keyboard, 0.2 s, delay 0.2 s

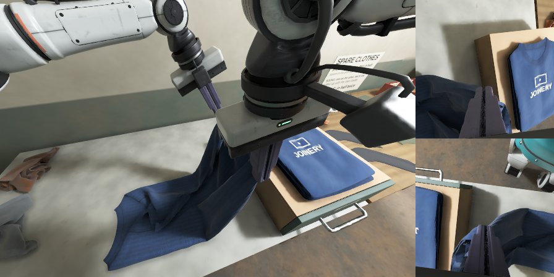R 106 240 154, 19 98 6, -94 20 -28, 3. L 35 240 379, 42 90 12, 86 -44 26, 4. Base. Head 0 43. Camera 1375, 0 68 73, 100 0 0

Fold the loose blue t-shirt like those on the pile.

R> a21 f6 s5 k1 j2 x3 L> a22 f6 s5 x3
